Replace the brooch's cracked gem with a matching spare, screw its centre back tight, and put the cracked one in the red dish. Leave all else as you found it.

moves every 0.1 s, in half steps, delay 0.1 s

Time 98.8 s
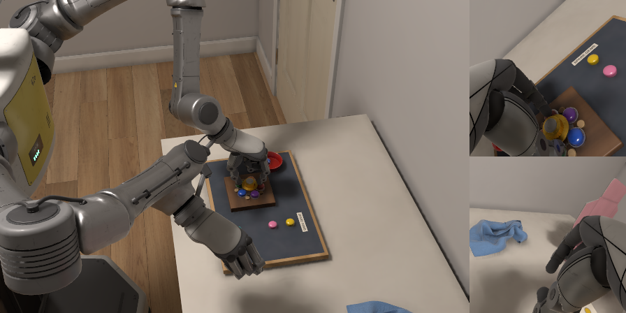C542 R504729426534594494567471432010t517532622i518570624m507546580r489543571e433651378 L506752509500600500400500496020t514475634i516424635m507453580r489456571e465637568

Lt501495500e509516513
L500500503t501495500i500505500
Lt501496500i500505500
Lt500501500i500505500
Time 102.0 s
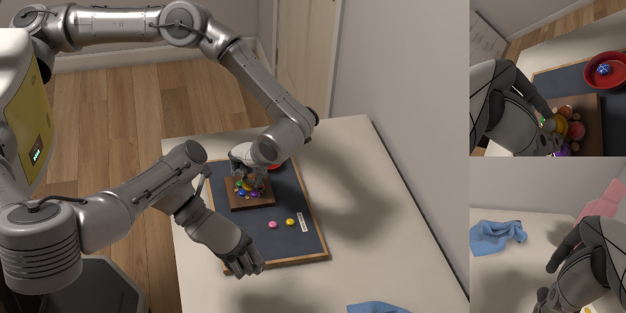C542 R504729426534594494567471432010t517532622i518570624m507546580r489543571e433651378 L507752509500600500555500417010t516467634i517430636m507451568r489453560e471664544

L498498501500620500500t500491497i501513496
L498498501502620499500t501490498i502513496
L498498501500620497500t501490498
L498498501499620498500t501489498
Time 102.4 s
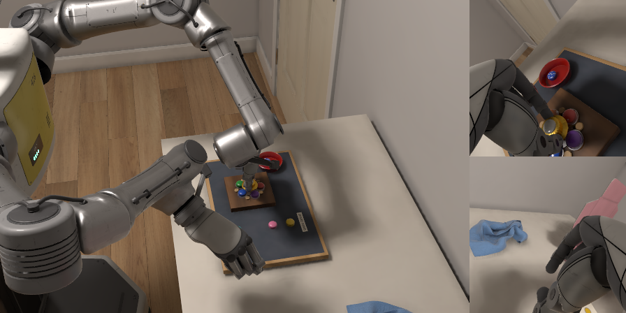C542 R504729426534594494567471432010t517532622i518570624m507546580r489543571e433651378 L507752509500600500460500408011t515469634i517431635m507451568r489453560e468648546

L498498501500618500500t501489497
L498498501500618500500t501489497
L498498501500616500500t501489497
L498498501500602500500t500488497e495478568
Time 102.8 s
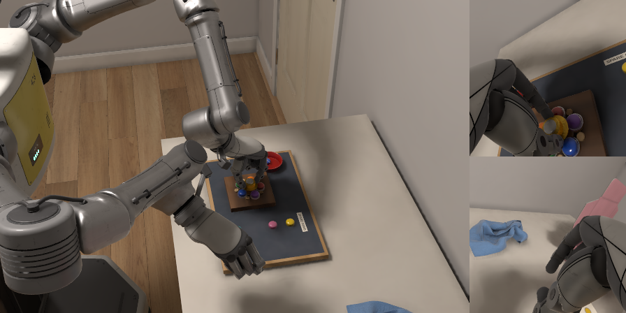C542 R504729426534594494568471432010t517532622i518570624m507546580r489543571e433651378 L507752509500600500404500471011t515469634i517431635m507451568r489453560e466639559

L497498503499582498500t500489497
L498498501499558498500t500488497
L500498503498538501500t500489497
L500498503498520501500t500489497
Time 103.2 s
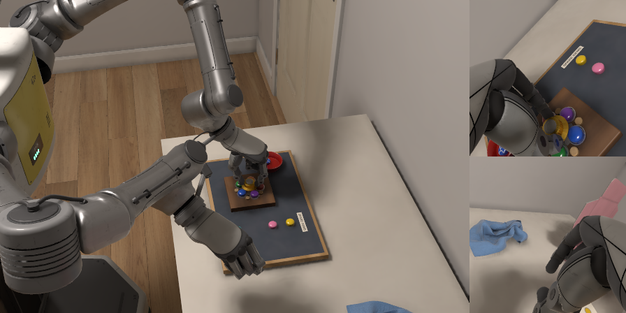C542 R504729426534594494567471432010t517532622i518570624m507546580r489543571e433651378 L507752509500600500402500518011t515469634i517431635m507451568r489453560e465637568

Lt500489497
Lt501488497
Lt501488497
Lt501491498i501509498
L498498501500496500500t500497499i500503499
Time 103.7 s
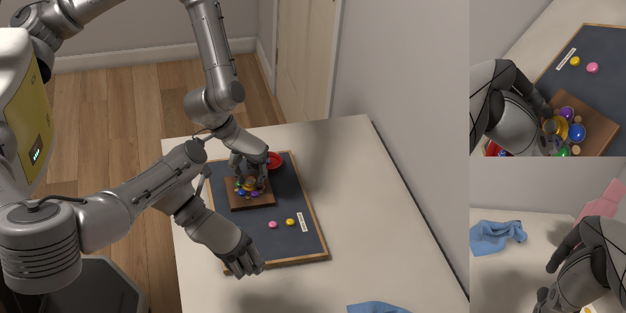C542 R504729426534594494567471432010t517532622i518570624m507546580r489543571e433651378 L507752509500600500402500521011t515469634i517431635m507451568r489453560e465637569

L498498501500494500500t500501500i500499500
L498498501500490500500
L498496504499482498500t500501500i500499500
L497496503499462498500i500499500
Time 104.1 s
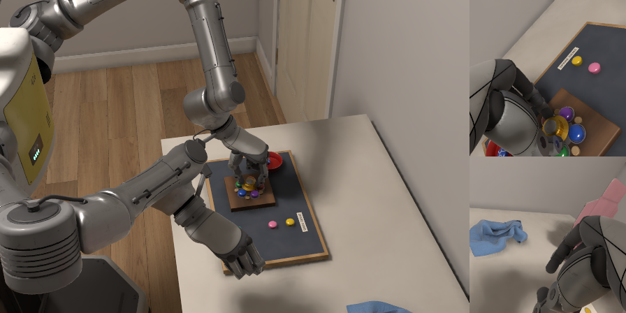C542 R504729426534594494567471432010t517532622i518570624m507546580r489543571e433651378 L507752509500600500401500517014t515471634i517430635m507451568r489453560e465637569

L498496501500440500500t500502500i500497500e504508452
L497498500501412502500t499504500i500496500m500501503r500502503
L498498501503390500500i500496500m500501507r500503507
L497498500502380499500m499502508r500503507
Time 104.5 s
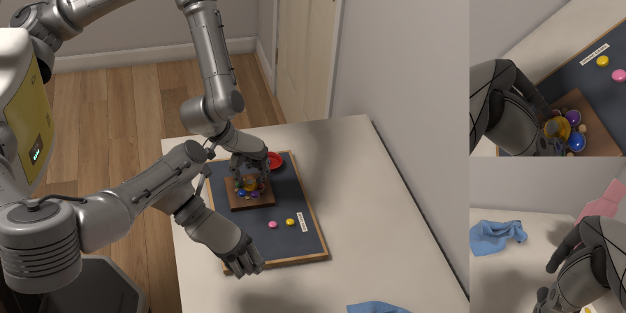C542 R504729426534594494567471432010t517532622i518570624m507546580r489543571e433651378 L507752509500600499403500475017t515473634i517427635m507452569r489454561e465638560

L497500500500378500500m499500507r500501506e513554433
L497500503500378500500m500500505r500500504
L497498503501378502500r500500503
L497498500501376502500i499500500m500500502
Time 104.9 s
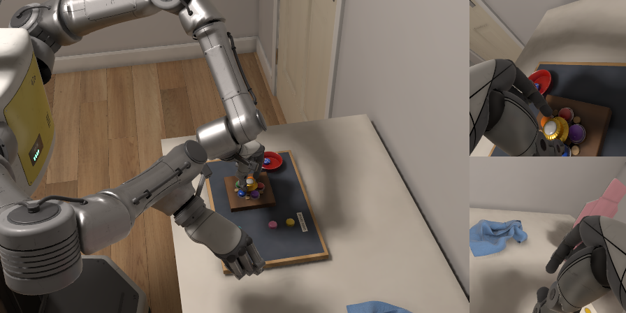C542 R504729426534594494567471432010t517532622i518570624m507546580r489543571e433651378 L507752509501600499458500409020t514475634i517424635m507453578r489456569e468648547

L497500500500376500500
L498500501500378500500
L497500503498378501500
L497500503498378501500e515566527
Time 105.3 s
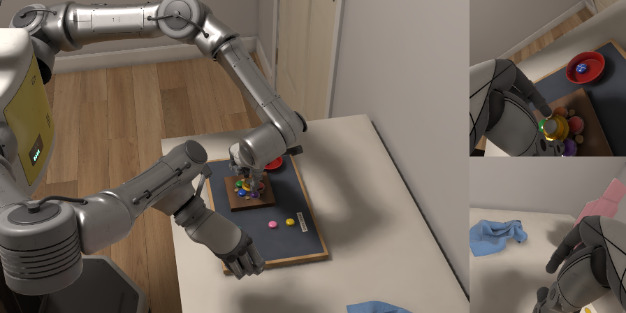C542 R504729426534594494567471432010t517532622i518570624m507546580r489543571e433651378 L507751508501600500554500416020t514475634i516424635m507453580r489456571e472667546

L497500503498378501500
L498498501499378498500
L498498504499376498500
L498498504497376500500
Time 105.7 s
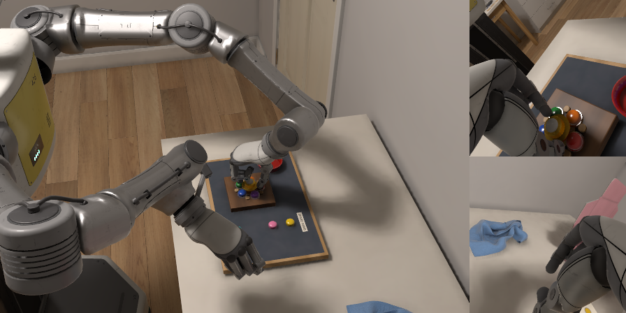C542 R504729426534594494567471432010t517532622i518570624m507546580r489543571e433651378 L507752508501600501599499488020t514475634i516424635m507453580r489456571e475673559

L498498504496378501500e497490613
L497498503496378501500
L498496501497376500500
L498496501497376500500
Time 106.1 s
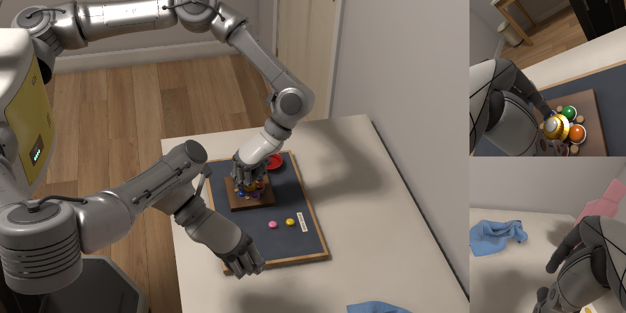C542 R504729426534594494568471432010t517532622i518570624m507546580r489543571e433651378 L507752509500600501579499561020t514475634i516424635m507453580r489456571e474670577

L498496501497376500500
L496496501496376498500
L497496500497376497500
L496496498499376498500
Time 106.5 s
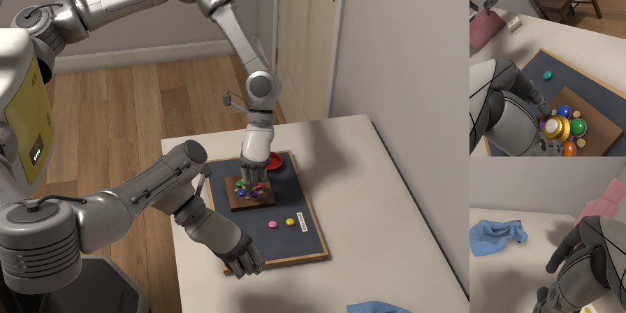C542 R504729426534594494567471432010t517532622i518570624m507546580r489543571e433651378 L507752508499600501490499599020t514475634i516424635m507453580r489456571e467654595

L497496497499376498500
L499496498499376498500e481398371
L503496503500380497500e486438386
L500502513505394496500e495476415
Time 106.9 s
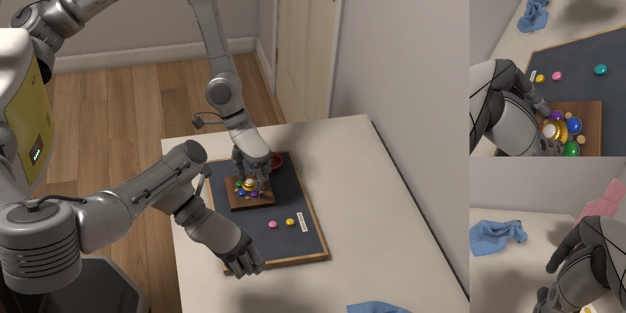C542 R504729426534594494567471432010t517532622i518570624m507546580r489543571e433651378 L507751507498600498423500564020t514475634i516424635m507453580r489456571e463636578

L498504513506414498500e504502441
L497502508506438498500e508514464
L495502504504458499500e510516478
L494500502503478497500
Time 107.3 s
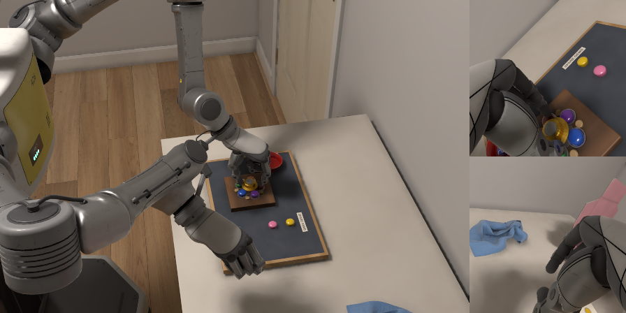C542 R504729426534594494568471432010t517532622i518570624m507546580r489543571e433651378 L507752508499600499400499502020t514475634i516424635m507453580r489456571e464635566

hold
hold
hold
Lt500498500i500502500
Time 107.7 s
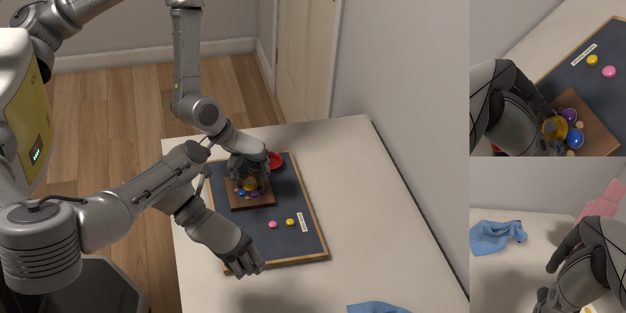C542 R504729426534594494567471432010t517532622i518570624m507546580r489543571e433651378 L507752508500600500400500496020t514475634i516424635m507453580r489456571e464635565

L500498503t501495500i500505500e504510507
Lt501495500i500505500e506514513
Lt501495500i500506500
Lt501496500i501506500
Lt500501500i500506500
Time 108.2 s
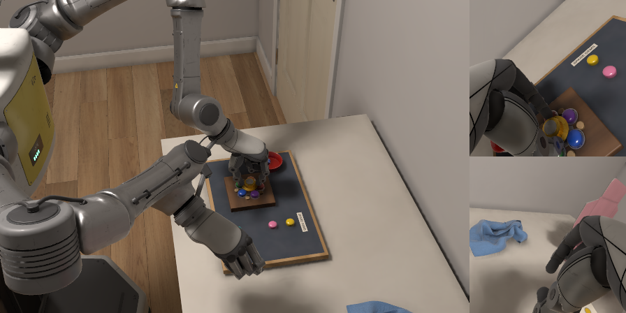C542 R504729426534594494567471432010t517532622i518570624m507546580r489543571e433651378 L507752509500600500400500496013t515471634i516430636m507453580r489456571e464636566

Lt500496499i500504499
Lt501489497i501510497m500500498r500500498
Lt502482495i503515495m500500496r500500497
Lt502481495i503516495r500500497
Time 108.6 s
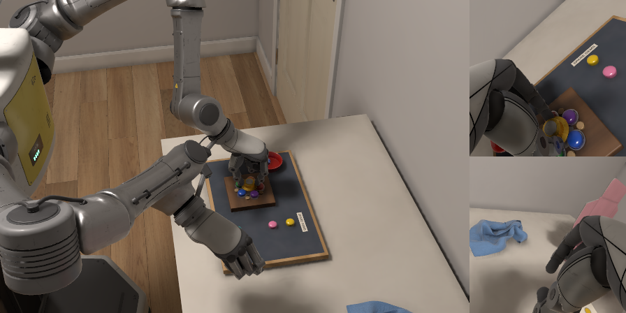C542 R504729426534594494567471432010t517532622i518570624m507546580r489543571e433651378 L507752509500600500400500496011t515470634i516432636m507453579r489456570e464636566

L498498501498502501500t502481495i503517495m500500497r500500497
L498500501498516501500t502481495i502517494m500500497r500500497e508518530
L498500501500532500500t502482495m500500497r500500497e513534560
L498500501500554500500t502482495m500500497r500499497e514554596
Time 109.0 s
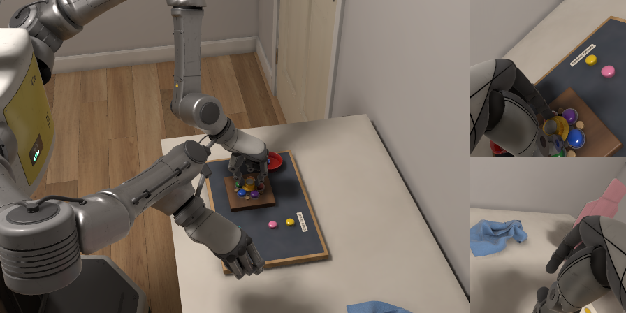C542 R504729426534594494567471432010t517532622i518570624m507546580r489543571e433651378 L507752508500600500400500504011t515469634i517432636m507453574r489456566e466639573

L500498503498574501500t502482495m500500497r500499497
L500498503497596500500t502482495m500500497r500499497
L498500501497612500500t502482495m500500497
L498500501497620500500t502482495i503516495m500500497r500499498
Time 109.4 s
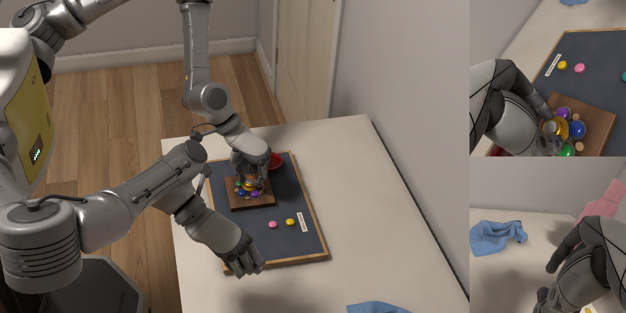C542 R504729427534594494567471432010t517532622i518570624m507546580r489543571e433651378 L507752508500600500413499549011t515470634i516433635m507453571r489455562e466645587

L500498503497620500500t502482495m500499498
L500498503498620501500t502482495r500499499e515514468
L501498502500622500500t502482495m500499499
L498498501500622500500t502482495e533566456
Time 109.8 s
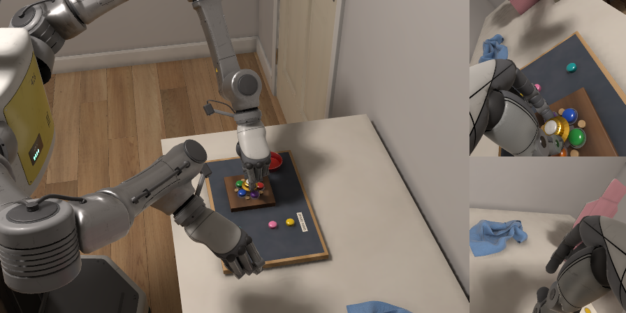C542 R504729426534594494567471432010t517532622i518570624m507546580r489543571e433651378 L507752508500600500482500598011t515470634i517433635m507452568r489454560e466647589

L498500501500622500500t502482495e537596457
L501502504501620502500t502481495
L501502504501620502500t502482495
L500500500503620500500t502483495i502518494e521564387
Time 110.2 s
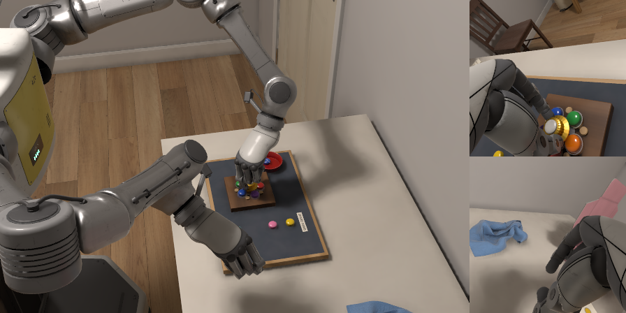C542 R504729426534594494567471432010t517532622i518570624m507546580r489543571e433651378 L507752509501600499572500569010t516468634i517431636m507451568r489454560e474664574

L500500500503620500500t502484495
L500500500503620500500
L500500500502620499500
L500500500503620497500t502485496
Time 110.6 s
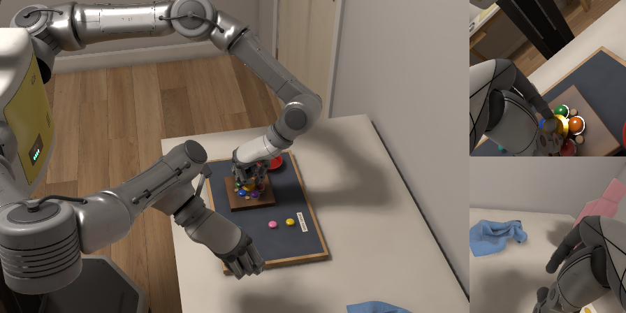C542 R504729426534594494567471432010t517532622i518570624m507546580r489543571e433651378 L507752509500600499599500489010t516467634i517430636m507451568r489454560e474670553

L499500498503622497500
L498500501502622499500t502485496
L498500501502620499500t502485496e485456471
L500500500500620497500t502484495
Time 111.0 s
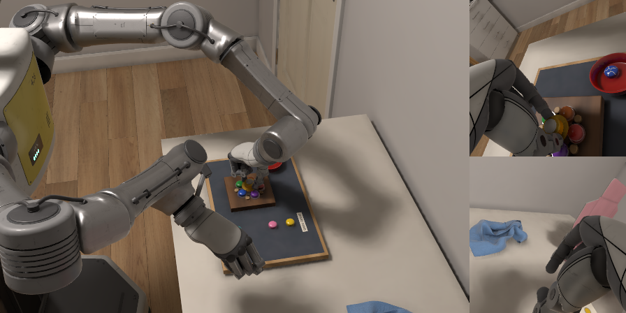C542 R504729426534594494567471432010t517532622i518570624m507546580r489543571e433651378 L507752509499600499564500423010t516468634i516431636m507451568r489454560e472665544

L500500500500622497500t502484495
L500500500502622499500t502484495
L500500500500620500500t502484495
L500500500500620500500t502483495
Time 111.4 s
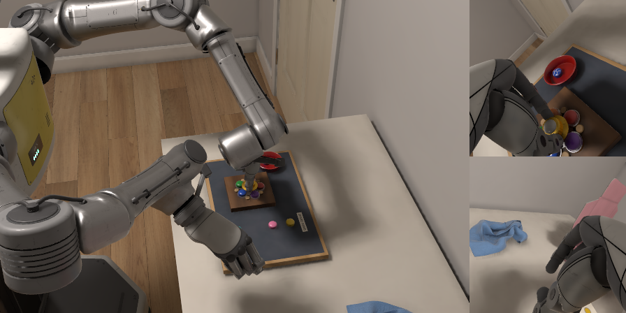C542 R504729426534594494567471432010t517532622i518570624m507546580r489543571e433651378 L507752509500600500471500404011t515468634i516431636m507451568r489454560e468649545

L498500501499620498500t502483495
L498500501499618498500t502483495e489454557
L498500501498616501500t502483495
L498500501498602501500t502482495
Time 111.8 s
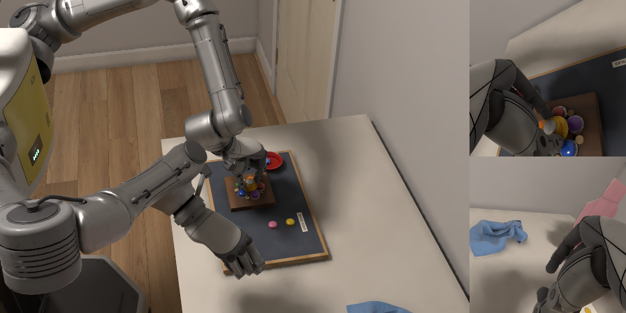C542 R504729426534594494568471432010t517532622i518570624m507546580r489543571e433651378 L507752509500600500413500452011t515469634i516432635m507451567r489454560e466640554

L500500503499582498500t502483495e497490558
L500500506499558498500t502483495
L501500504500540500500t502483495
L502500506498520501500t501483495
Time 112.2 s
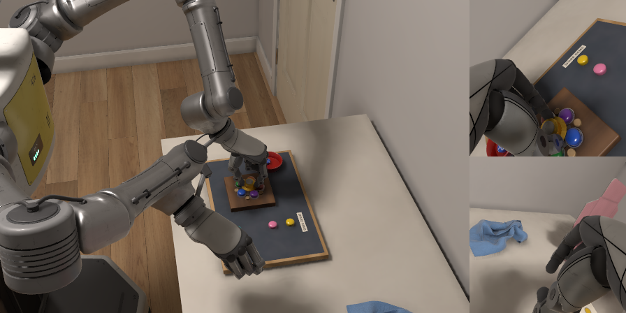C542 R504729426534594494567471432010t517532622i518570624m507546580r489543571e433651378 L507753508500600500401500515011t515468634i516431636m507452567r489454560e464636567

Lt501483495
Lt501483495
Lt501484495
L498498501500500500500t501484495
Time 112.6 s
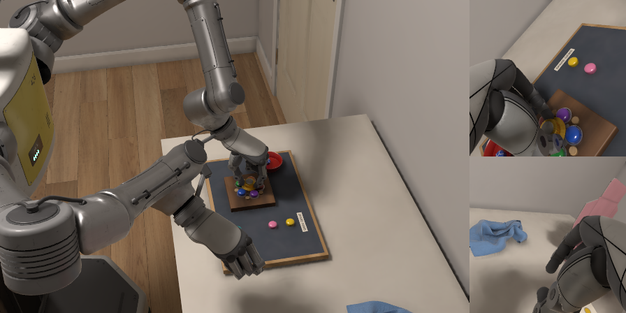C542 R504729426534594494567471432010t517532622i518570624m507546580r489543571e433651378 L507752508500600500402500521010t516468634i516431636m507452567r489454560e464636568

Lt501484496
Lt501484496i503519494
Lt501485496
L498498501500500500500t501484496
Lt501485495
Lt501485495
Lt501485495
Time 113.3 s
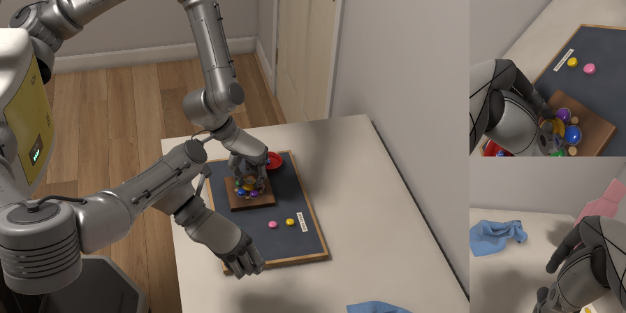C542 R504729426534594494568471432010t517532622i518570624m507546580r489543571e433651378 L506752507500600500402500522010t516468634i516431636m507452567r489454560e464636567

Lt501485496i503518494
L498500504t500493499i501509498
L501502507t500499500i500499500
L502502509t500501500
L502502509500502500500i500499500
L501496507t500501500i500499500
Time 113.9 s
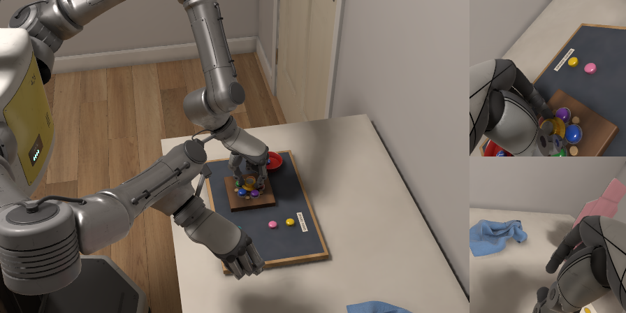C542 R504729426534594494567471432010t517532622i518570624m507546580r489543571e433651378 L507753508500600500403500522013t515470634i516431636m507452567r489454560e464636568

L500490506i500497500
L496474511499502498500t500504500i500493500m500500501r500500501
L491456521498506494500t499508499i500491499m500501505r500502505
L481442540497512487500t498511500i500490500m500501506r500503507
